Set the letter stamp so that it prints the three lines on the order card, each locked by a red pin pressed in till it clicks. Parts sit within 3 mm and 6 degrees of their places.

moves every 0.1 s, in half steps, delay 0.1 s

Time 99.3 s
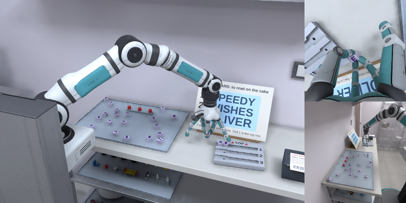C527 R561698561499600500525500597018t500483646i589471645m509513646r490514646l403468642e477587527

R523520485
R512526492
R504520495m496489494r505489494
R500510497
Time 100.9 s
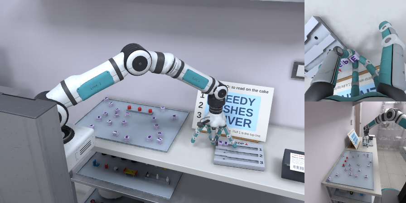C527 R566704558500600500526500597018t500482646i589471645m509513646r490514646l402468642e482594526

R498496499
hold
R504496498499504494500
R511498496498508490500
R518498494498508490500
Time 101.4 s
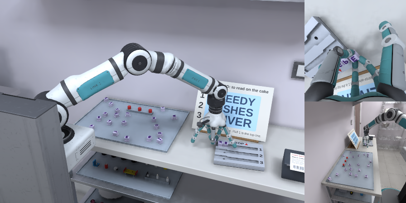C527 R567704558501600500527500596018t500482646i589471645m509513646r490514646l402468642e482594526

R525498492
R528498491
R526500490t500512494m497490495r504490495
R513500493500500503500t500505498m499496498r502495498l499500499
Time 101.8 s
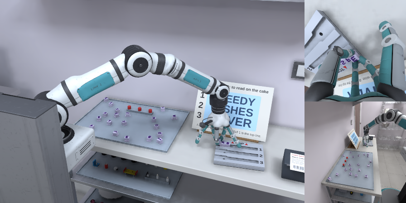C527 R573704557505600498530500595018t500482646i589471645m509513646r490514646l402468642e484598525

R500502497502500507500t500499500m500501500r499500500l499500500
R494502498502500507500r499501500
R495502496502500504500t500500499m501501500
R497500497502500504500t500500499r499501500
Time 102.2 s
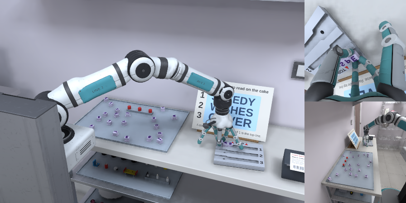C527 R574705556501600499530500595021t500480647i589471645m509514646r489515647l403469642e485601525

R497498497t500498500i502500499m502502500r498502500
R497498497500500500500t500496500m503503500r497504500
hold
Rt500499500r499502500l501500501
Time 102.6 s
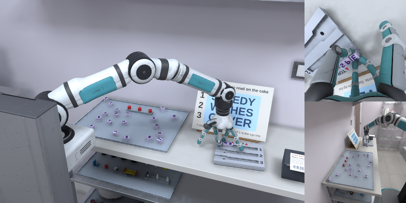C527 R574706556500600500530500595027t500478646i591471644m511517646r487517646l402469641e486602524

hold
R497496500l499500500
R497490500
R497482500i506498497r499500500l495498497
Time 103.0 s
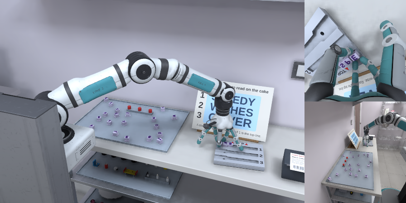C527 R574706556500600500530500595029t500477646i591471644m513518646r487519646l402468641e486602525

R484472507t500499500i511496493m501501500r499501500
R465466518i513495492l490496492
R438470535i511496492
R410484551i509497494l491497493
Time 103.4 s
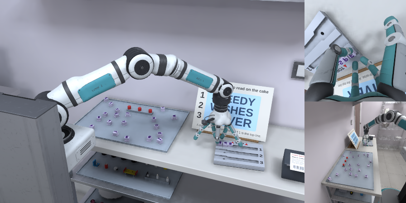C527 R570701558500600500530500595030t500477646i600467638m513518646r486519646l397467638e483596525

R392494564i507498494l494498494
R383498568i506498495
R383498568m501501500l497499497
R382498567l498499498
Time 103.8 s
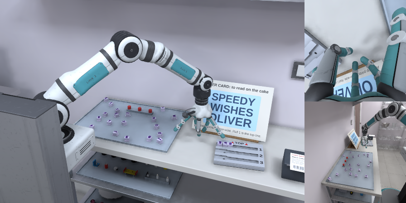C527 R549699571500600500530500595031t500476646i610464631m513519646r486519646l391464632e472582531

R381496568502490501500
R382496569502478501500l496499496
R383498568500456500500
R383498568499434502500
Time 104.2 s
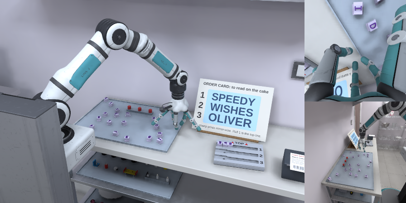C527 R524699586501600500523500597032t500476646i613463629m514520646r486519646l391464632e460573537

R382498569500420503500
R385498569502414501500
R383498568500412500500
R383498568500410500500
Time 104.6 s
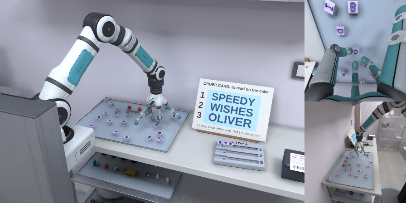C527 R499699601501600500467500595032t500476646i613463629m514520646r486519646l390464632e448568544

R383500568500410503500
R386498567500412503500
R392498564502412501500
R397498561502412501500
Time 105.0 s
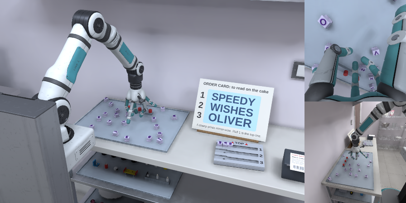C527 R473699616500600499416501554032t500476646i613463629m514520646r486519646l390464632e437567551

R409498552502412501500
R424498544499412502500
R440500533499414502500
R457502524502416501500
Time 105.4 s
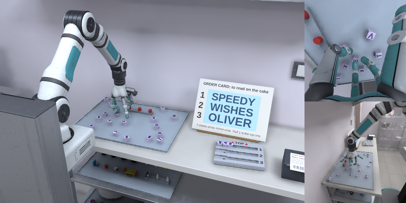C527 R453699628501600499400501490032t500476646i613463629m514520646r486519646l390464632e428569556

R473508514502430501500
R487514507502450501500
R493514502502472501500
R498508499
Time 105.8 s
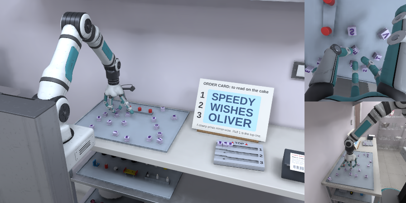C527 R446701632500600500419500442032t500476646i613463629m514520646r486519646l390464632e425571559

R500504497500498500500
hold
hold
hold
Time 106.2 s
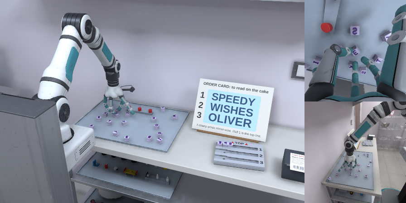C527 R446703633500600500421500438032t500476646i613463629m514520646r486519646l390464632e425571560

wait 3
R504498495
R505498494
hold
hold
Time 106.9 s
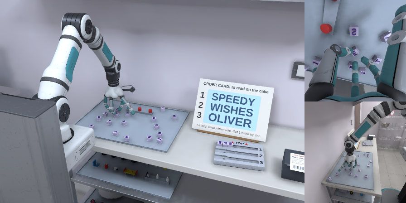C527 R446703632500600500421500438032t500476646i613463629m514520646r486519646l390464632e425571560

hold
R501504498
R503510500500502500500
R504520498
R503528497t500501500r501499500l497499497
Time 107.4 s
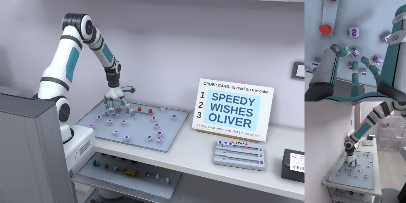C527 R447704632500600500421500439032t500476646i613463629m514520646r486519646l390464632e425572560

R500524497t500500501
R500514497t500503499i498501502m499498500r502497499l498499498
Rt500501500i500501500m500500501r501499500l497499497
R503500497t500504500i500500499m498498501r502497500
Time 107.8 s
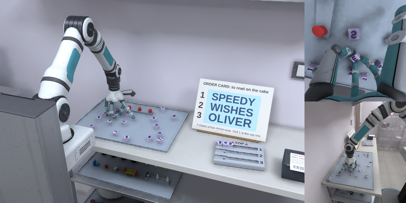C527 R447709632500600499421500439029t500478646i612464630m514519646r487518646l390464632e426575563

Ri501499499m498497501r502497501
Rt500504500i501499499m497496500r503497500
Rt500505500m497495499r503496500
Rt500501499m499498499r501498499
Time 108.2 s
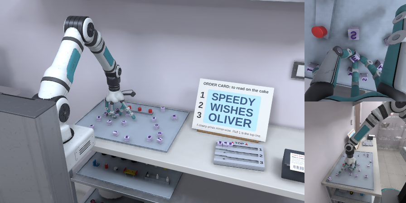C527 R447709632500600500421500439023t500481647i613463629m512516647r489516647l390464632e426575563

Rt500506497i497501503m497495497r504495497l499500499
Rt500511494i494502505m494492495r506491494l502501501
Rt500513492i494502505m493491494r507490493l505502504
R500496497i494502505l505502504
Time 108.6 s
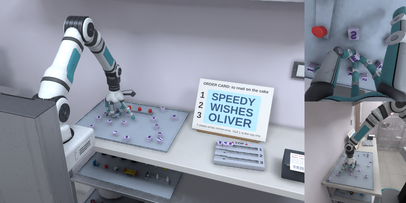C527 R447709632500600500421500439019t500483646i609464632m510515646r490514646l393466635e426575563

R500488497502502501500t500513493i494502505m494490495r507489494l503501503
R504474495502504501500t500512494i494502505m495490495l501500501
R521454486500518500500i494502504l501500500
R541442471500536500500i494502504r506488493
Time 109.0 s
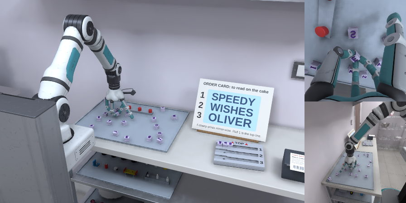C527 R447706632500600500419500441018t500483646i602467638m509514646r491514647l399467639e426573561

R572454453500560500500i494502504l502500501
R597476437500582500500i493502504r505488493l505502503
R613490430500592500500
R617496425500594500500
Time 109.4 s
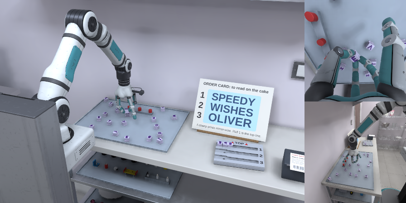C527 R464698621500600500401500487018t500483646i595469643m509514646r491514647l403469641e431567553

R618498423500594500500i497501501m496491495l504501502
R620500422498594499500
R620500422498594499500i497501501l503501501
R618498423498594499500
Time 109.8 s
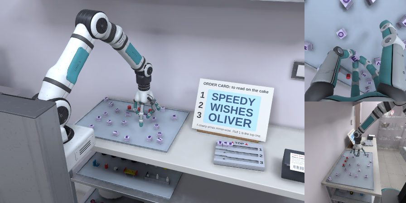C527 R490698605500600500416500555018t500483646i591470644m509514646r491514647l407470644e442566546

R620498425500594500500m497490495l503501501
R618498423500594500500
R618498423498592499500
R617498425498590499500
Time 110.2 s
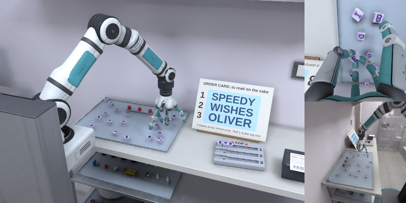C527 R516698589499600501472499596018t500483646i589471645m510514646r491514646l410471645e455569539

R616500424498576499500
R616498424498558499500r504487493
R612498428500534497500
R605498433
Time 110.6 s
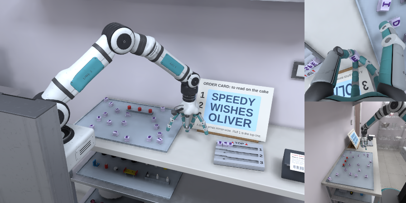C527 R541698573499600500523500597018t500483646i589471645m510514646r490514646l410471645e467576532

R592498441500502500500
R577498449
R558504460500500497500
R541510471
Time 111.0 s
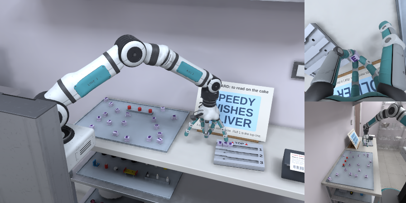C527 R561698561499600500526500597018t500483646i589471645m509514646r490514646l410471645e477586527

R524520483
R513526490
R504520495
R500510497
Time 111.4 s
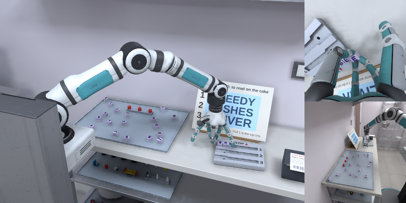C527 R566703558500600500526500597018t500483646i589471645m509514646r490514646l410471645e481593525

Rt500513493m498491496
hold
R497498500
hold
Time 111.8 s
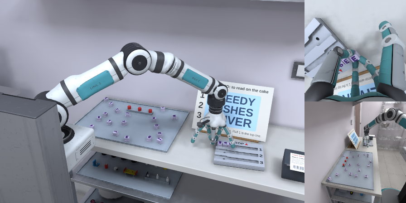C527 R566704558500600500526500597018t500483646i589471645m510514646r490514646l410471645e482593525

hold
hold
Rr504486493
hold
R494496501
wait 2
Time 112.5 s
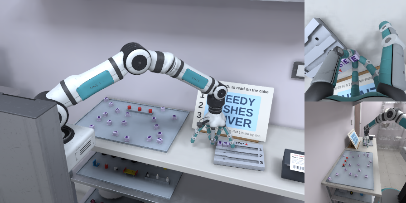C527 R566704558500600500526500597018t500483646i589471645m510514646r490513647l410471645e482593525

hold
R507500498498500493500
R517498495497500487500
R523498493498500490500m499491496r503487492
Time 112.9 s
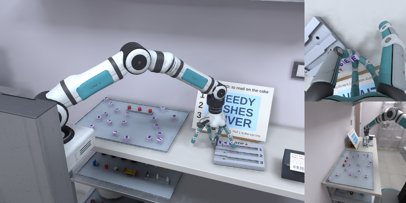C527 R567704558503600499526500597018t500483646i589471645m510514646r490513647l410471645e481593526

R526498493
R528498491
R523498493t500510495m499493497r503490495
R511502496502500504500t500503498m500498499r501496498
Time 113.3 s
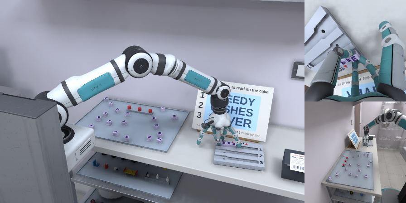C527 R573704556506600498526500597018t500483646i589471645m510514646r490513646l410471645e483596525

R498504499504500508500t500499500m500501500r500500501
R494502498504500508500r500501500
R495500496501500506500m501501500r499501500
R498500496t500500499
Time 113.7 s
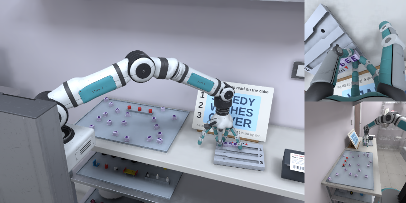C527 R574705556501600500526500597021t500481647i589471645m510515646r490515647l410471645e485601525

Rt500497500m503502500r497502500
Rt500495500m504503500r496504500
Rt500496500m502503500r497503500
Rt500499500i509497495m501502500r498503500l491497495
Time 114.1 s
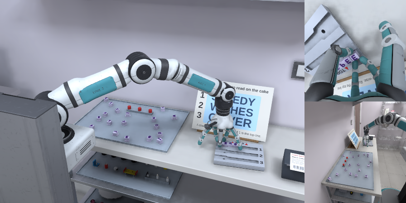C527 R574706556500600500526500597028t500477646i589471645m513517646r487517646l410471645e486602525

Ri516495491m501501500l484495491
R497496500i516495490l484495490
R496488499i512496492l487496490
R493480499500502500500t500499500i509497493l491497493
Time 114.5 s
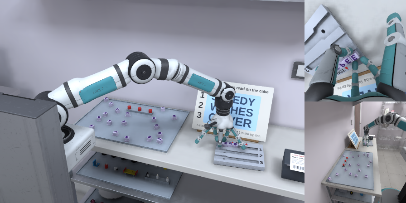C527 R574705556500600500526500597031t500477646i604466636m514519646r486519646l395466636e486602525

R478470505500512500500i506498495m500501500l494498495
R457466514500524500500i503499497
R426474528500542500500l499499499
R399488536500558500500i501500499
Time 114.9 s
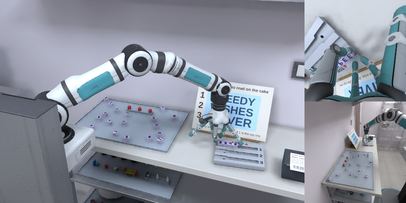C527 R568700558500600500538500592032t500476646i611464631m514519646r486519646l388464630e482595525

R381494542500564500500i503499497
R375496543502566501500
R374498545502568501500i503499497
R377498544500568500500
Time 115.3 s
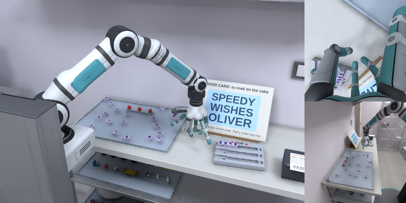C527 R542699567500600500577500564032t500476646i611464631m514519646r486519646l387463629e470578529

R382498544499566502500
R392498538500566503500
R407498533502568501500
R422498527502568501500
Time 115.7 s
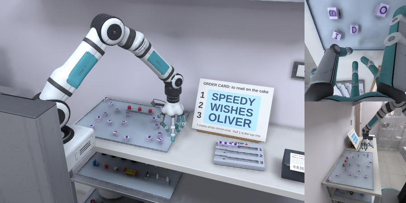C527 R518699577500600500598500519032t500476646i611464630m514519646r486519646l387463629e458568533

R442500520502566501500
R457504514500562500500
R474510507500548500500
R485516503502532501500
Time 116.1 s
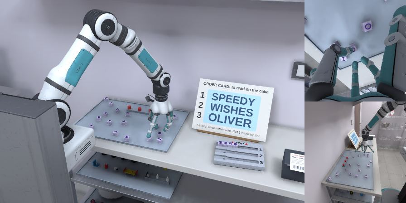C527 R506700581501600500596499472032t500476646i611464630m514519646r486519646l387463629e452565534

R494512501502516501500
R498506499
hold
R500500497500500500500
